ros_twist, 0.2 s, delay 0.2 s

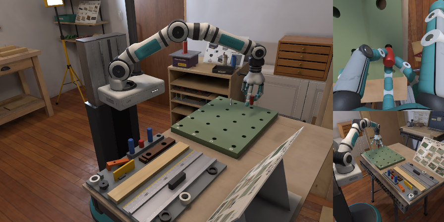R 580 471 951, 1 0 -100, 85 53 1, 17, tips 0 -17 146, 99 -32 141, 10 13 146, -9 12 146, -99 -32 141. Base. Camera 1155 -700 1523, -65 60 -46, 70 72 -5

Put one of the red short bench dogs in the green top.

twist: {linear: {x: -0.001, y: 0.001, z: -0.002}, angular: {x: 0.00, y: 0.00, z: 0.00}}
gripper: {position: 0.001}
thumb: {thumb_x: 0.000, thumb_y: 0.000, thumb_z: 0.000}
index: {index_x: 0.000, index_y: 0.000, index_z: 0.000}
middle: {middle_x: 0.000, middle_y: 0.000, middle_z: 0.000}
ring: {ring_x: 0.000, ring_y: 0.000, ring_z: 0.000}
little: {little_x: 0.000, little_y: 0.000, little_z: 0.000}
cmd_vel: {linear: {x: 0.000, y: 0.000}, angular: {z: 0.00}}
